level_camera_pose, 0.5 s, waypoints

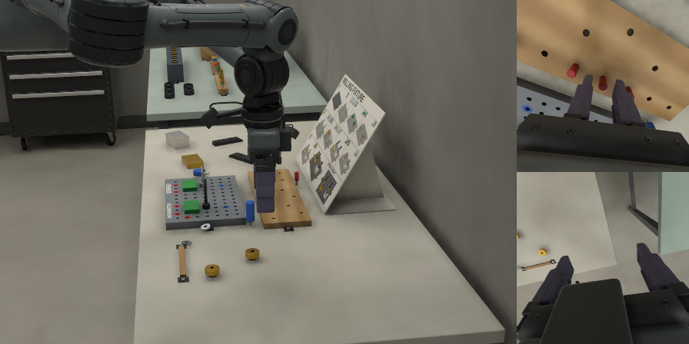R 0 486 1179, 0 100 0, 4 0 -100, 94. L 6 743 1852, 0 100 0, 38 0 -93, 30. Base. Camera 793, -1 35 93, 100 2 0
R500621545500600500504500400094 L502686713500600500538500407030 B500500500

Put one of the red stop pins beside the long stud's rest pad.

L502688713500600500538500407000
